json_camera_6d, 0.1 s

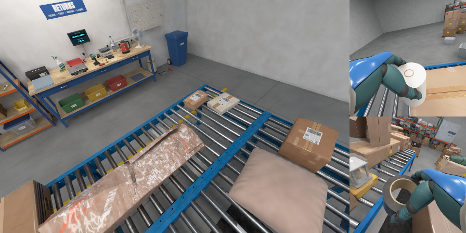R 360 2071 -1083, 37 85 38, -76 51 -41, 96, tips 16 -14 121, 21 111 120, 4 107 126. L 1010 1998 -1217, -12 96 25, -84 -24 49, 88, tips 15 0 125, 21 -107 124, 4 -98 125. Base. Camera 2012, -10 -71 -69
{"right": {"position": [0.360, 2.071, -1.083], "rotation": [0.537, 0.136, -0.832, -0.758, 0.510, -0.406], "gripper": 0.096, "thumb": [0.016, -0.014, 0.121], "index": [0.021, 0.111, 0.120], "middle": [0.004, 0.107, 0.126]}, "left": {"position": [1.010, 1.998, -1.217], "rotation": [-0.529, 0.155, -0.834, -0.840, -0.236, 0.489], "gripper": 0.088, "thumb": [0.015, 0.000, 0.125], "index": [0.021, -0.107, 0.124], "middle": [0.004, -0.098, 0.125]}, "base": [0.000, 0.000, 0.000]}

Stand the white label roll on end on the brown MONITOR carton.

{"right": {"position": [0.362, 2.068, -1.083], "rotation": [0.538, 0.135, -0.832, -0.758, 0.509, -0.407], "gripper": 0.093, "thumb": [0.016, 0.000, 0.124], "index": [0.020, 0.097, 0.124], "middle": [0.004, 0.094, 0.127]}, "left": {"position": [1.012, 1.995, -1.217], "rotation": [-0.528, 0.153, -0.835, -0.840, -0.236, 0.488], "gripper": 0.073, "thumb": [0.018, -0.039, 0.122], "index": [0.021, -0.093, 0.127], "middle": [0.005, -0.086, 0.125]}, "base": [0.038, -0.010, 0.066]}
